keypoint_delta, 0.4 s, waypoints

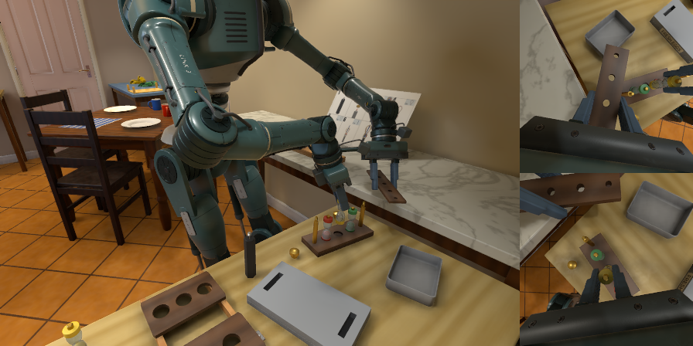R 209 370 631, 36 93 1, 9 -2 -100, 22. L 338 352 689, -3 88 -46, -100 0 5, 40. Base. Camera 483, 0 41 91, 100 1 0

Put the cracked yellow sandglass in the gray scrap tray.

R529444463500500494499500503 L500500500510500499491500500 B499500500
